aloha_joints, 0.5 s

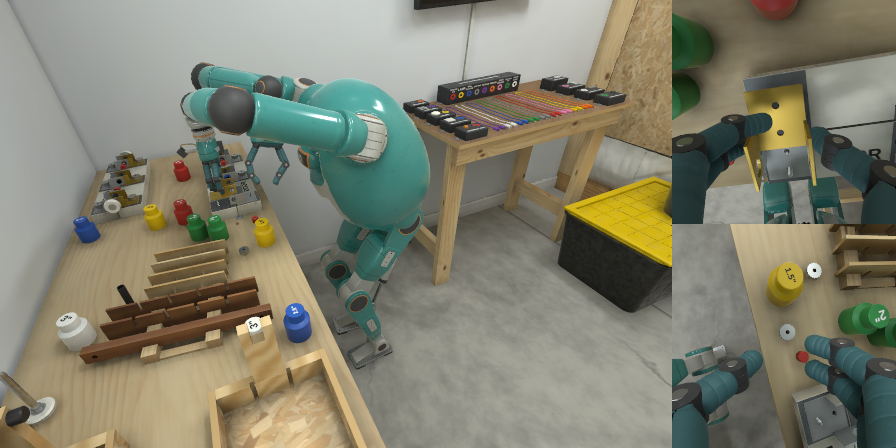R joints 130 35 -67 128 -94 81 -46, 315 104 1002, 28 33 -90, 95 -20 22, 34, tips 0 -26 145, 12 25 147, -12 25 147. L joints 136 41 -92 99 -67 79 -20, 442 -19 959, 0 1 -100, -22 -98 -1, 37, tips 0 28 145, 12 -17 144, -12 -35 147. Torso joints 401. Base. Camera 434 991 1443, -27 -77 -57, -92 38 -7
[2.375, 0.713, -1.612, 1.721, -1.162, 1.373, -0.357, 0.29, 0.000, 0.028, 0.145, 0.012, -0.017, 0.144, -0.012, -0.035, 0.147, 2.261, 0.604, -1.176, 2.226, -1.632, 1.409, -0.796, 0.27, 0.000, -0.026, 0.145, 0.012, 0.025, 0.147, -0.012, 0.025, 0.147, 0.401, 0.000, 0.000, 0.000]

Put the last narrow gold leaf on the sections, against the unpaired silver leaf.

[2.357, 0.709, -1.621, 1.733, -1.182, 1.353, -0.346, 0.17, 0.000, 0.014, 0.141, 0.012, -0.017, 0.143, -0.012, -0.014, 0.143, 2.261, 0.604, -1.176, 2.226, -1.632, 1.409, -0.795, 0.26, 0.000, -0.026, 0.146, 0.012, 0.025, 0.147, -0.012, 0.025, 0.147, 0.401, 0.000, 0.000, 0.000]
